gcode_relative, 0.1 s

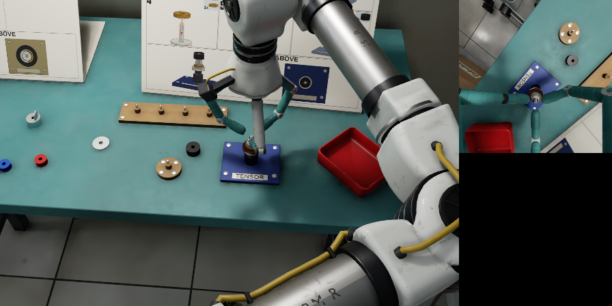R 524 -391 933, 0 0 -100, 100 7 0, 22, tips 0 -17 168, 15 9 168, -15 9 167. Base. Camera -38 -342 1622, 62 -1 -78, -4 -100 -1

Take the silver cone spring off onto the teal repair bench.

G91 G1 X0.4 Y0.8 Z-3.3 A0.0 B0.0 C0.0 S22.9
